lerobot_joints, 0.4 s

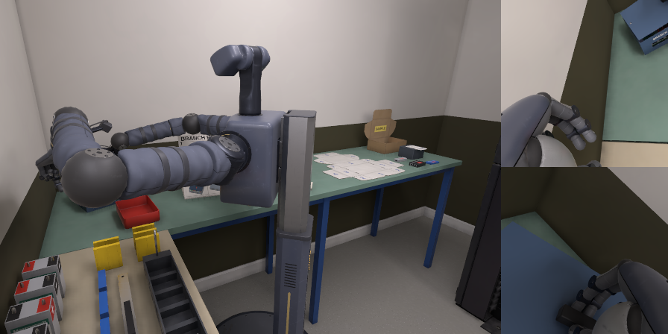R joints 90 15 -103 58 56 -68 86, 749 -135 92, 9 1 -100, 86 -50 7, 11, tips 15 33 124, 24 59 125, 6 60 125, -10 43 56, -22 42 51. L joints 122 74 -107 118 86 -66 31, 500 301 240, 0 0 -100, -97 26 0, 19, tips 15 -29 124, 24 -64 125, 6 -64 125, -10 -40 66, -22 -39 59. Torso joints 694. Base. Camera -187 897 547, 24 -92 -31, -97 -26 1
{"right_j1.pos": 90.4, "right_j2.pos": 14.7, "right_j3.pos": -102.7, "right_j4.pos": 57.9, "right_j5.pos": 55.6, "right_j6.pos": -68.0, "right_j7.pos": 85.8, "right_grip.pos": 12, "right_thumb_x.pos": 14.9, "right_thumb_y.pos": 33.1, "right_thumb_z.pos": 123.8, "right_index_x.pos": 23.5, "right_index_y.pos": 58.6, "right_index_z.pos": 125.1, "right_middle_x.pos": 6.0, "right_middle_y.pos": 59.8, "right_middle_z.pos": 125.5, "right_ring_x.pos": -10.0, "right_ring_y.pos": 42.9, "right_ring_z.pos": 55.9, "right_little_x.pos": -21.8, "right_little_y.pos": 41.7, "right_little_z.pos": 51.0, "left_j1.pos": 121.5, "left_j2.pos": 74.3, "left_j3.pos": -106.7, "left_j4.pos": 117.6, "left_j5.pos": 85.6, "left_j6.pos": -65.6, "left_j7.pos": 30.6, "left_grip.pos": 20, "left_thumb_x.pos": 15.0, "left_thumb_y.pos": -29.4, "left_thumb_z.pos": 124.2, "left_index_x.pos": 23.9, "left_index_y.pos": -63.9, "left_index_z.pos": 125.0, "left_middle_x.pos": 6.1, "left_middle_y.pos": -63.6, "left_middle_z.pos": 125.2, "left_ring_x.pos": -9.7, "left_ring_y.pos": -40.3, "left_ring_z.pos": 65.7, "left_little_x.pos": -21.7, "left_little_y.pos": -39.4, "left_little_z.pos": 59.3, "t1.pos": 693.9, "forward.pos": 0.0, "left.pos": 0.0, "turn_left.pos": 0.0}

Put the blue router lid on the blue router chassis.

{"right_j1.pos": 90.2, "right_j2.pos": 15.0, "right_j3.pos": -102.4, "right_j4.pos": 58.4, "right_j5.pos": 55.7, "right_j6.pos": -68.0, "right_j7.pos": 86.0, "right_grip.pos": 0, "right_thumb_x.pos": 16.8, "right_thumb_y.pos": 49.3, "right_thumb_z.pos": 118.9, "right_index_x.pos": 22.1, "right_index_y.pos": 49.9, "right_index_z.pos": 122.6, "right_middle_x.pos": 6.0, "right_middle_y.pos": 51.8, "right_middle_z.pos": 121.5, "right_ring_x.pos": -10.2, "right_ring_y.pos": 43.1, "right_ring_z.pos": 55.8, "right_little_x.pos": -21.4, "right_little_y.pos": 41.7, "right_little_z.pos": 51.0, "left_j1.pos": 121.6, "left_j2.pos": 74.3, "left_j3.pos": -106.7, "left_j4.pos": 117.8, "left_j5.pos": 85.6, "left_j6.pos": -65.7, "left_j7.pos": 30.7, "left_grip.pos": 20, "left_thumb_x.pos": 15.0, "left_thumb_y.pos": -29.1, "left_thumb_z.pos": 124.2, "left_index_x.pos": 24.0, "left_index_y.pos": -64.2, "left_index_z.pos": 125.1, "left_middle_x.pos": 6.1, "left_middle_y.pos": -64.0, "left_middle_z.pos": 125.5, "left_ring_x.pos": -9.8, "left_ring_y.pos": -41.1, "left_ring_z.pos": 64.9, "left_little_x.pos": -21.5, "left_little_y.pos": -39.6, "left_little_z.pos": 59.3, "t1.pos": 694.0, "forward.pos": 0.0, "left.pos": 0.0, "turn_left.pos": 0.0}
